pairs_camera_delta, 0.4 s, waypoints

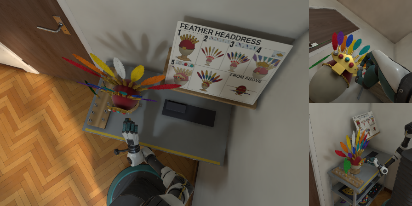R -129 76 1006, 6 -96 28, -21 -29 -93, 6, tips 18 32 106, 18 61 108, 7 45 63, -10 43 56, -22 42 51. Base. Camera 1171, 1 -28 -96

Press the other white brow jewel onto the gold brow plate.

position x=-7 y=-17 z=+1 rotation rx=+1.1 ry=-0.3 rz=-0.7 grip=-6 thumb thumb_x=+0 thumb_y=+4 thumb_z=-3 index index_x=+1 index_y=-6 index_z=-3 middle middle_x=+0 middle_y=+0 middle_z=+0 ring ring_x=+0 ring_y=+0 ring_z=+0 little little_x=+0 little_y=+0 little_z=+0
